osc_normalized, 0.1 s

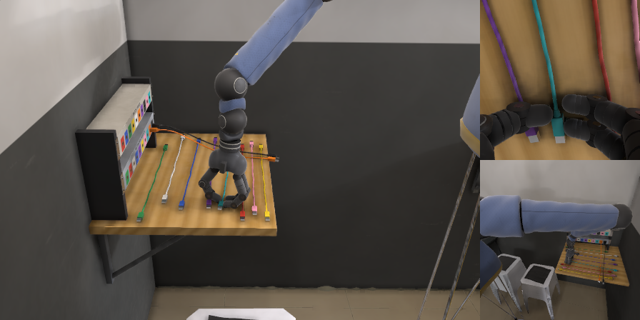R 643 -457 854, 11 4 -99, -95 30 -9, 11, tips 0 -20 159, 15 11 160, -15 15 161. Base. Camera 593 594 1557, 0 -88 -47, -100 -1 1

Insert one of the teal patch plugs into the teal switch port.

[0.000, 0.000, 0.000, 0.000, 0.000, 0.000, 0.88, 0.000, 0.007, -0.003, 0.000, 0.006, -0.004, 0.000, -0.006, -0.003, 0.000, 0.000, 0.000]
